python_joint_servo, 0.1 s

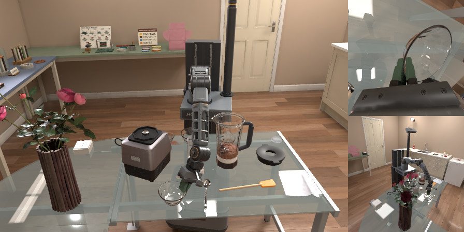R joints -6 73 67 -45 34 7, 658 -15 51, 26 -37 -89, 53 -72 46, 5. Torso joints 587. Base. Camera 1635 140 927, -88 -17 -45, -18 98 -3
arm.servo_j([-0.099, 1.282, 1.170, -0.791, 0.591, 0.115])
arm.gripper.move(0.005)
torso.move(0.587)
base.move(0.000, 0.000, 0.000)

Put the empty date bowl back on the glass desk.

arm.gripper.move(0.034)
